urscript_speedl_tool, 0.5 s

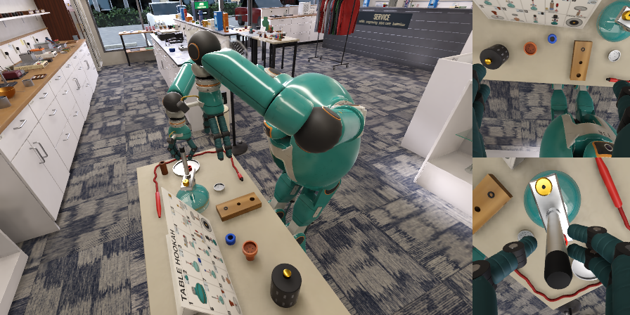R -238 532 770, -1 100 -1, -98 -1 21, 31, tips 0 -23 145, 12 24 146, -12 24 146. L -73 325 544, 0 100 0, -40 0 92, 126, tips 0 75 145, 12 -74 147, -12 -74 147. Base. Camera 818, -2 58 81, 100 4 0

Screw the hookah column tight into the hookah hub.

speedl(in_tool([-0.004, 0.002, 0.000, 0.01, 0.00, -2.17]), a=5) # right
rq_move(194) # right
set_thumb([0.000, 0.000, 0.000]) # right
set_index([0.000, 0.000, 0.000]) # right
set_middle([0.000, 0.000, 0.000]) # right
speedl(in_tool([0.000, 0.000, 0.000, 0.00, 0.00, 0.00]), a=5) # left
rq_move(0) # left
set_thumb([0.000, 0.000, 0.000]) # left
set_index([0.000, 0.000, 0.000]) # left
set_middle([0.000, 0.000, 0.000]) # left
set_base([0.000, 0.000, 0.000])
